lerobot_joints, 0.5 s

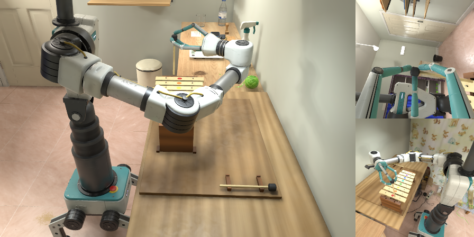R joints 80 19 -78 79 -19 88 -66, 392 146 315, -83 56 -2, -19 -31 -93, 21, tips 0 -15 199, 15 9 199, -15 9 199. Torso joints 251. Base. Camera 433 -977 699, -2 82 -57, 100 3 0
{"j1.pos": 79.6, "j2.pos": 19.1, "j3.pos": -78.2, "j4.pos": 79.4, "j5.pos": -18.8, "j6.pos": 87.9, "j7.pos": -65.9, "grip.pos": 12, "thumb_x.pos": 0.0, "thumb_y.pos": -15.5, "thumb_z.pos": 198.8, "index_x.pos": 15.0, "index_y.pos": 9.0, "index_z.pos": 199.0, "middle_x.pos": -15.4, "middle_y.pos": 9.2, "middle_z.pos": 199.2, "t1.pos": 251.5, "forward.pos": 0.0, "left.pos": 0.0, "turn_left.pos": 0.0}

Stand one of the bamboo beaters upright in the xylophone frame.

{"j1.pos": 78.0, "j2.pos": 18.0, "j3.pos": -78.2, "j4.pos": 79.7, "j5.pos": -19.5, "j6.pos": 86.8, "j7.pos": -67.4, "grip.pos": 4, "thumb_x.pos": 0.0, "thumb_y.pos": -6.3, "thumb_z.pos": 195.9, "index_x.pos": 1.8, "index_y.pos": 1.5, "index_z.pos": 193.8, "middle_x.pos": -2.1, "middle_y.pos": 0.7, "middle_z.pos": 194.2, "t1.pos": 251.5, "forward.pos": -0.1, "left.pos": 0.1, "turn_left.pos": 0.0}
